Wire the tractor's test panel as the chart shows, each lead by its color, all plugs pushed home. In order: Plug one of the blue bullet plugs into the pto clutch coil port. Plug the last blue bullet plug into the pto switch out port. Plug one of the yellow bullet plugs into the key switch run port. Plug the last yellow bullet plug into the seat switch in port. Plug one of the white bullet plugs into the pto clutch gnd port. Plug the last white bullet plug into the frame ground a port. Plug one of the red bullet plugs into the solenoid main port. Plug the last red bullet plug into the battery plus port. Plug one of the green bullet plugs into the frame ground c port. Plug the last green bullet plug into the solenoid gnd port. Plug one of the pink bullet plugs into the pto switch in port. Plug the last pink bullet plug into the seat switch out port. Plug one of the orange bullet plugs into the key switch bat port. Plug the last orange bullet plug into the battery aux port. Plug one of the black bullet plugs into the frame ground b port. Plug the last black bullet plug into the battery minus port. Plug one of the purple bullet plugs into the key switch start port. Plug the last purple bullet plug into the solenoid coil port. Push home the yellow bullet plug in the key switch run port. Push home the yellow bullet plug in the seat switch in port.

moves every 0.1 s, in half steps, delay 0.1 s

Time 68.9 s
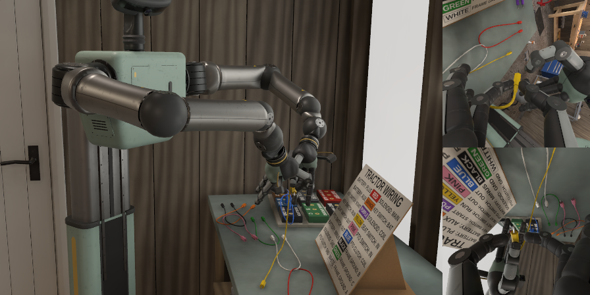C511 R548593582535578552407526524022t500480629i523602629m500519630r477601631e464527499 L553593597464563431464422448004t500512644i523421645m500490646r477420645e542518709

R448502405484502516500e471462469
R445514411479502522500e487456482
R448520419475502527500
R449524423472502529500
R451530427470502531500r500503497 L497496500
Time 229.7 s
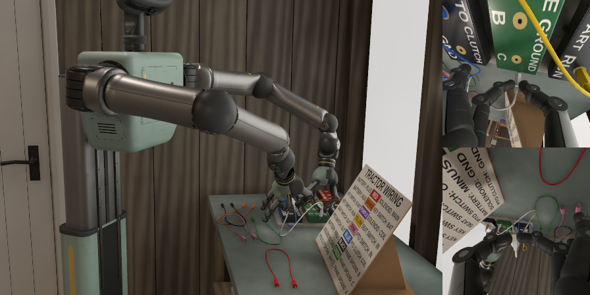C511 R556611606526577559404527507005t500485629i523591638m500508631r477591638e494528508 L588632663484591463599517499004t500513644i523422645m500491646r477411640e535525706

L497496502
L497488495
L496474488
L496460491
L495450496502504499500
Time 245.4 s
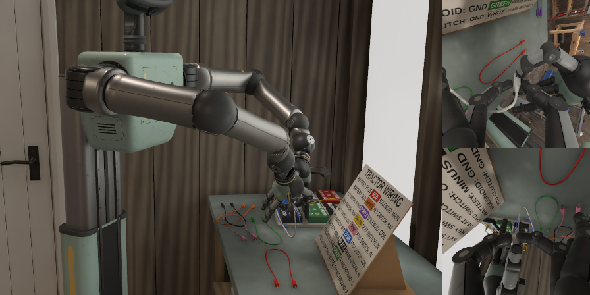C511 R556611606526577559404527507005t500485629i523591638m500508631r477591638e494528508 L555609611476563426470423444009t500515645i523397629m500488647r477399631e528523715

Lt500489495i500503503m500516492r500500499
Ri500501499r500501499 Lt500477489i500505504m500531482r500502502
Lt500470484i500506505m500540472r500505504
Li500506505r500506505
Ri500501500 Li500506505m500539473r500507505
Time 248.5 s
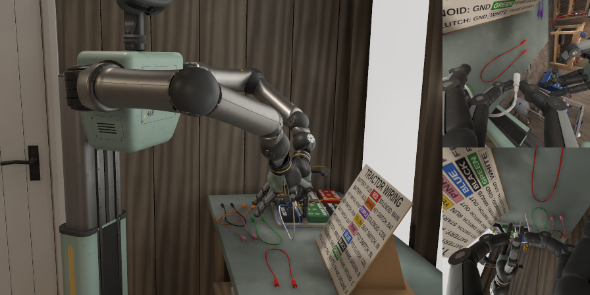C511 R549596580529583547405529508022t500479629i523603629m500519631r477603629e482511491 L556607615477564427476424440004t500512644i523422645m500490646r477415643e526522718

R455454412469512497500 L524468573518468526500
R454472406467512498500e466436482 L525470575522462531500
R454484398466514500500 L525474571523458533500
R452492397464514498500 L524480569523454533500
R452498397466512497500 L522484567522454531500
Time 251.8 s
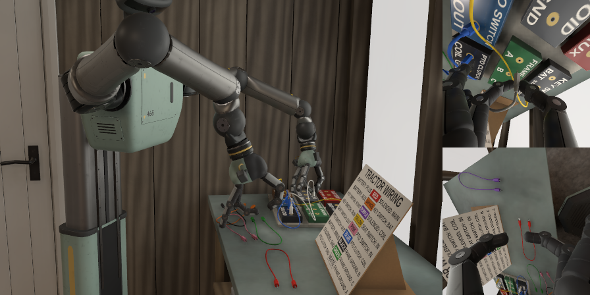C511 R526590529537593493408538509022t500479629i523603629m500519631r477603629e462491478 L587623696509592463590508543004t500512644i523422645m500490646r477416643e512521729

L495514503505500497500
L494516502505500497500
L494514502503500498500
L496510501
L497508500
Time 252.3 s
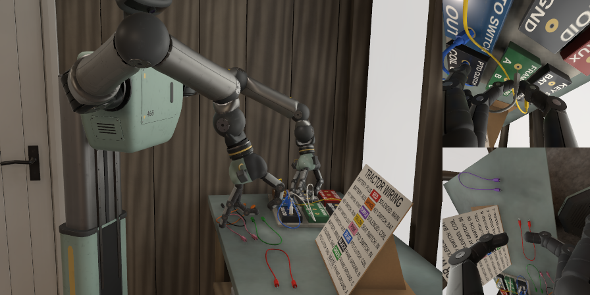C511 R526590529537593493408538509022t500479629i523603629m500519631r477603629e462491478 L586628697511593466590505543004t500512644i523422645m500490646r477416643e512522729

L499508498
L499508498
L497506500
hold
hold
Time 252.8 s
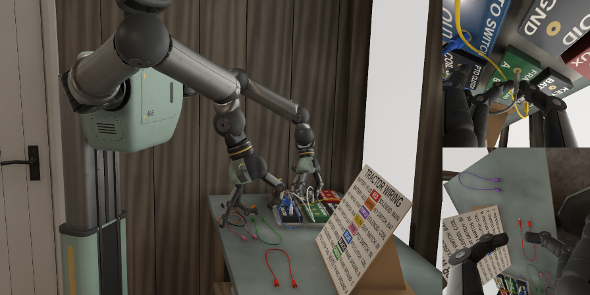C511 R526590529537593493408538509022t500479629i523603629m500519631r477603629e462491478 L586630696511593466590505543004t500512644i523422645m500490646r477416643e513523728

L497500500
hold
L497502500500500497500
L496506501494500495500
L495510503490500492500
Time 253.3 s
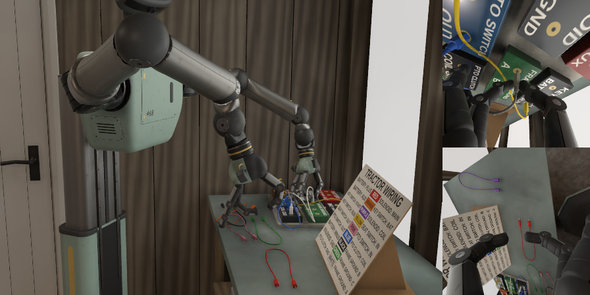C511 R526590529537593493408538509022t500479629i523603629m500519631r477603629e462491478 L587630696512593466590504543004t500512644i523422645m500490646r477416643e512523729

L495516503493500493500
L497516500
L497518500
L497520500
hold
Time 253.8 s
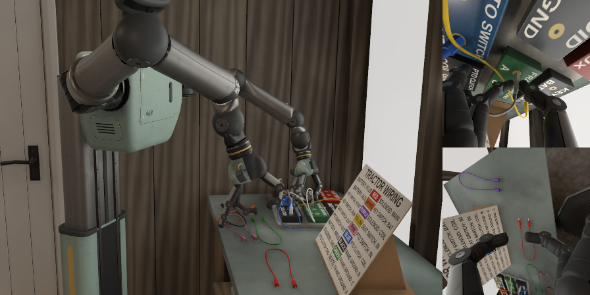C511 R525590528537593494408538509022t500479629i523603629m500519631r477603629e462492478 L586633697516591461590503543004t500512644i523422645m500490646r477416643e512524729

hold
L497504502
L497498502
L497498502
hold
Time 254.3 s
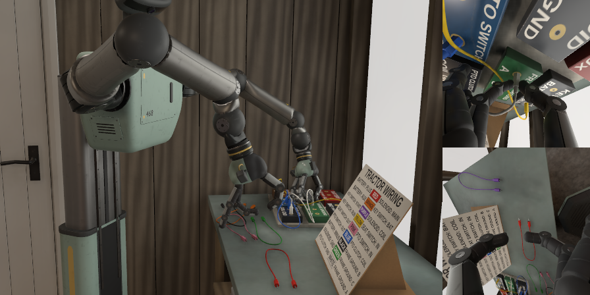C511 R526590529537593493408538509022t500479629i523603629m500519631r477603629e462492478 L586633696515591461590503543004t500512644i523422645m500490646r477416643e511523729

L496498501
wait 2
Lt500480489m500531481r500497498
Lt500493497m500512495r500499499
Lt500501500m500500501r500499500
Lm500499500
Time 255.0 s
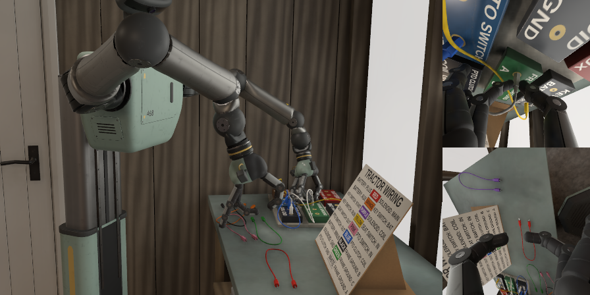C511 R526590529537593493408538509022t500479629i523603629m500519631r477603629e462491478 L586633697515591461590503543006t500513644i523422645m500489646r477417644e511523729

Lr500498499
Lt500500499m500500499
Lt500503500i500496498m500497499r500496498
Lt500507500i500489495m500494499r500492495
Lt500508501i500487493m500494500r500494496
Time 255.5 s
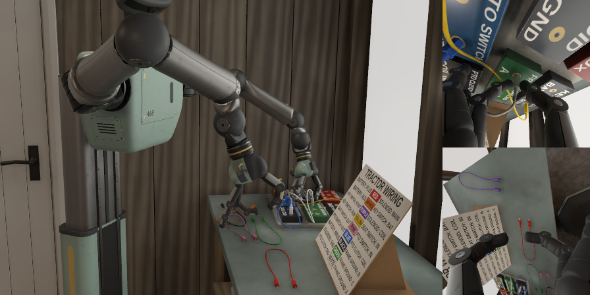C511 R526590529537593493408538509022t500479629i523603629m500519631r477603629e462491478 L586633697515591461590503543012t500515644i523420644m500486646r477414642e511523730

Lt500504500i500484490r500489492
L497492500i500487491m500499500r500493495
L495468506i500490492r500489491
L491440511i500494495
L487408516i500496496
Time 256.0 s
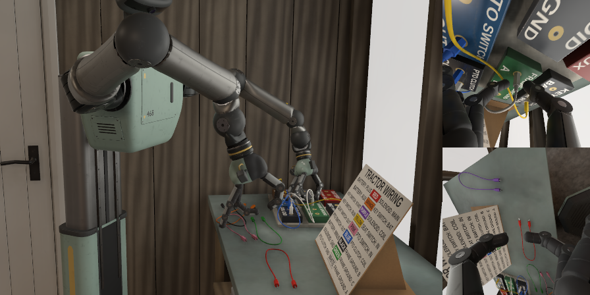C511 R526590529537593493408538509022t500479629i523603629m500519631r477603629e462491478 L586629698516591461590503543021t500520644i523401632m500482646r477403634e508522732

L484386511i500496497
L479380490504498499500r500496496
L478386464509496496500m500500501
L477404436514494492500i500501501e480504507
L475422412518494490500r500497498
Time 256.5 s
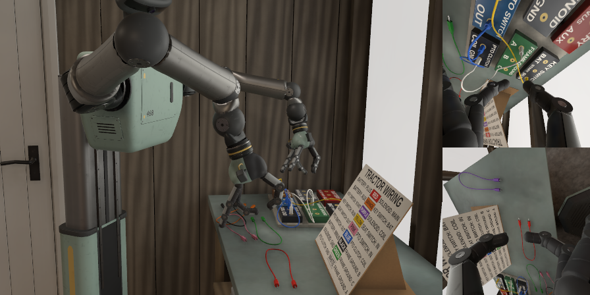C511 R526589529537593493408538509022t500479629i523603629m500519631r477603629e461492478 L582600695520592466589498545021t500520644i523396628m500482647r477401632e496521737

L474446396519494489500
L471468389519492489500r500496496
L470484384518492490500r500498498
L469492382518492490500
L468496381516492491500
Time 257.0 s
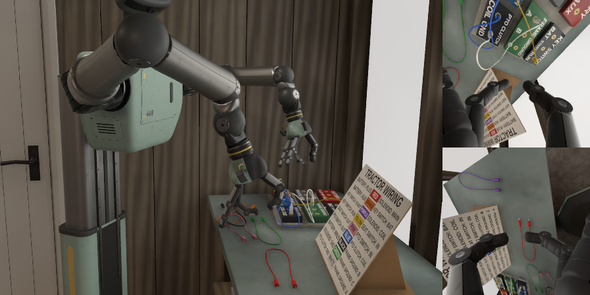C511 R526590529537593493408538509022t500479629i523603629m500519631r477603629e462491478 L575590667531594485585480550021t500520644i523397629m500482647r477398629e508517731

L470498384513494491500e604466422
L476498409510496493500
L482496439507498495500
L487498470
hold
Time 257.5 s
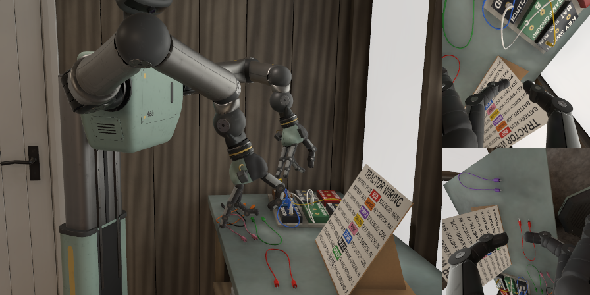C511 R526590528537593494408538509022t500479629i523603629m500519631r477603629e462491478 L569589643537593495581470550021t500520644i523397629m500482647r477397629e527511716

hold
hold
hold
hold
L499498498
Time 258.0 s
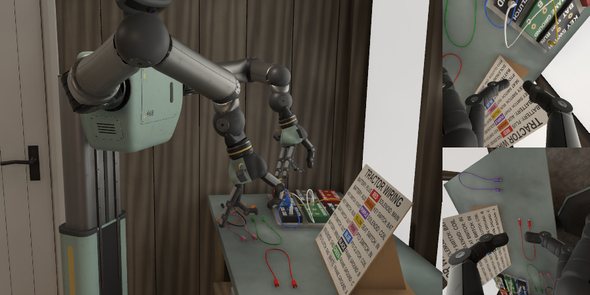C511 R526590529537593493408538509022t500479629i523603629m500519631r477603629e462491478 L569590643537593495581470550021t500520644i523397629m500482647r477397629e527511716

L499498498
hold
hold
B500500501
B500500510
B501499527
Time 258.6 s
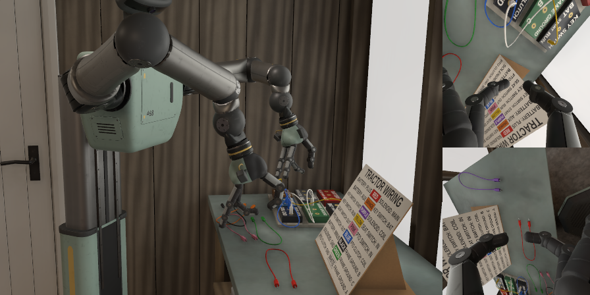C511 R526590529537593494408538509022t500479629i523603629m500519631r477603629e463491479 L569590643537593495581470551021t500520644i523397629m500482647r477397629e526511717

B502498545
B502497556
B502497559
B502497554
L496498498 B502498543
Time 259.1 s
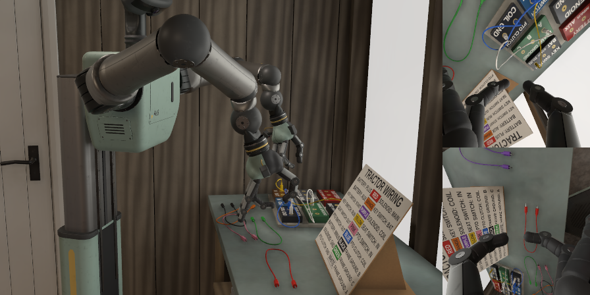C511 R540590547538593500408538492022t500479629i523603629m500519631r477603629e488491487 L561590668537593502570470565021t500520644i523397629m500482647r477397629e504511733

B501499526
hold
hold
hold
hold
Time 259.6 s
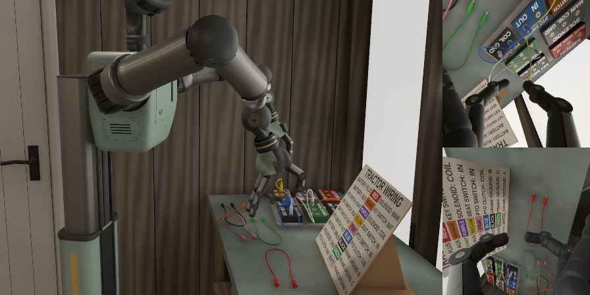C511 R543590554538593503408538486022t500479629i523603629m500519631r477603629e494491490 L557590676537593504566470569021t500520644i523397629m500482647r477397629e498512736

hold
R504518485500502507500
R508540470500504514500
R513560459500506524500
R514574461500508534500
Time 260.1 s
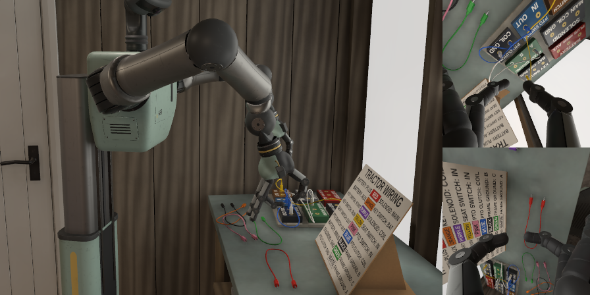C511 R545595550530595502405530488022t500479629i523603629m500519631r477603629e495496489 L557590676537593504566470569021t500520644i523397629m500482647r477397629e498512736

R511584470500510539500
R507588483499512540500e551546549
R503590493496510537500e556552563
R500590500497508531500e551560562
R498574501498506518500e534552545
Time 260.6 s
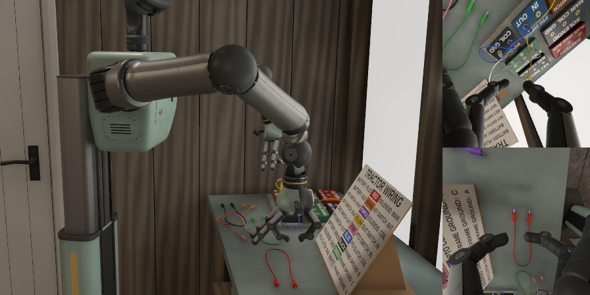C511 R547620545495600500400495497022t500479629i523603629m500519631r477603629e507510501 L557590676537593504566470569021t500520644i523397629m500482647r477397629e498511736

R499552498500504507500
R496526498
hold
hold
R499498498
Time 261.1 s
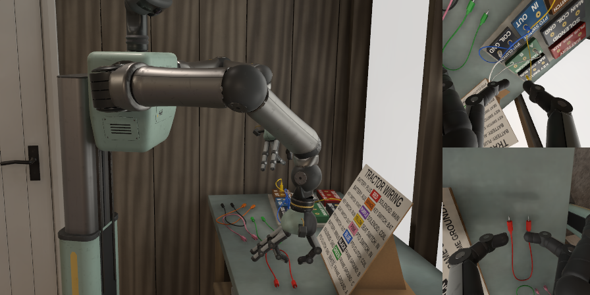C511 R547629545489599500401489500022t500479629i523603629m500519631r477603629e509515504 L557590676537593504566470569021t500520644i523397629m500482647r477397629e498511736

R499500498
R500512503498500501500
R503528508
R505542511500500503500
R506552513
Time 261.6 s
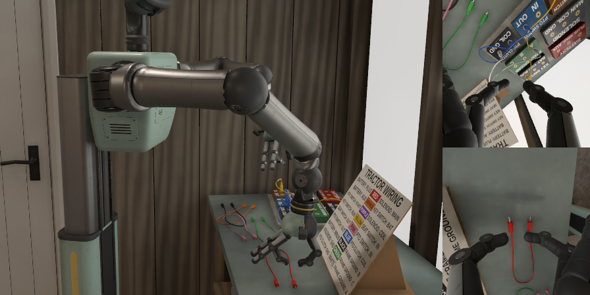C511 R548633546488599500401488500022t500479629i523603629m500519631r477603629e511519508 L557590676537593504566470569021t500520644i523397629m500482647r477397629e498511736

R506558513
R503558508500500500500
R500544503
R498528501500500500500
R497514500
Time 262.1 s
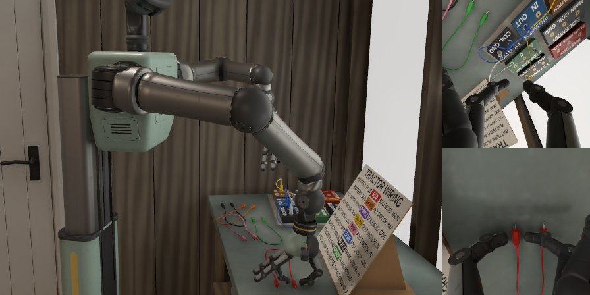C511 R549647549486599500401486500022t500479629i523603629m500519631r477603629e514528514 L557590676537593504566470569021t500520644i523397629m500482647r477397629e498511736

hold
hold
Rt500498502
Rt500499502m500498500
Rt500503502m500494500
hold
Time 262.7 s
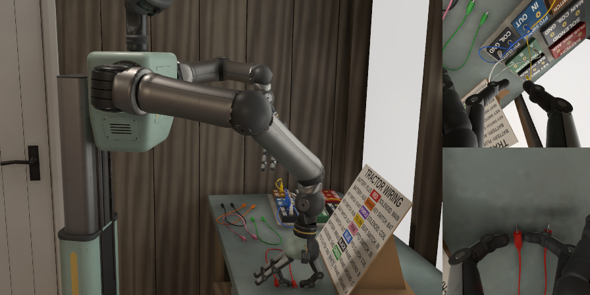C511 R550648549487599499401487500020t500481627i523603629m500518631r477603629e514529514 L557590676537593504566470569021t500520644i523397629m500482647r477397629e498511736

Rm500494500
Rt500502501m500495499
Rt500502501
hold
Rt500498501m500498499
Rt500500501i500497503m500495497r500498501
